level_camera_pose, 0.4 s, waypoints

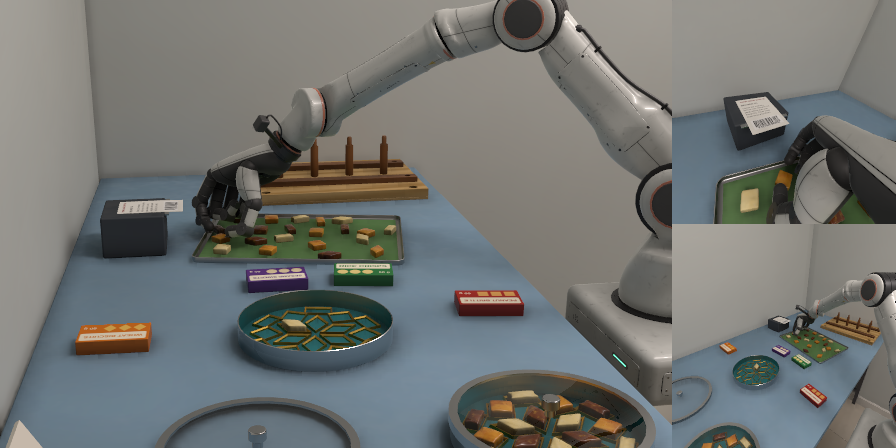R -215 511 1568, -26 91 -32, -77 1 64, 19, tips 24 38 155, 24 95 157, 9 62 106, -14 57 94, -30 55 84. Base. Camera 526, 0 30 96, 100 0 0
R446628642474591468423501564019t500500500i500500500m500500500r500500500l500500500 B500500500

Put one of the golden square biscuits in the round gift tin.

R446630642473591469425500566011t501505500i501494500r500500499
